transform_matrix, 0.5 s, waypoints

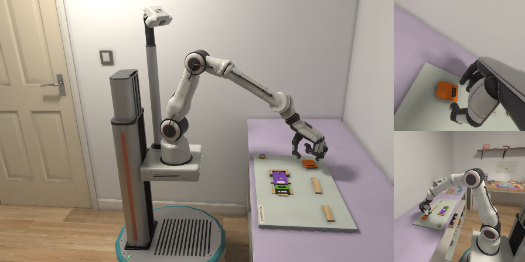R 690 -155 65, -1 -1 -100, 97 -25 -1, 38, tips 22 26 166, 21 107 168, 9 62 105, -14 57 94, -31 55 84. Base. Camera 324 -1571 770, -9 92 -37, 100 8 -3
matrix: 0.250 0.968 -0.009 0.690 0.968 -0.250 -0.011 -0.155 -0.013 -0.006 -1.000 0.065; gripper: 0.038; thumb: 0.022 0.026 0.166; index: 0.021 0.107 0.168; middle: 0.009 0.062 0.105; ring: -0.014 0.057 0.094; little: -0.031 0.055 0.084
base: 0.000 0.000 0.000

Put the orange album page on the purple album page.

matrix: -0.015 1.000 0.002 0.704 1.000 0.015 -0.002 -0.145 -0.002 0.002 -1.000 0.065; little: -0.030 0.055 0.084
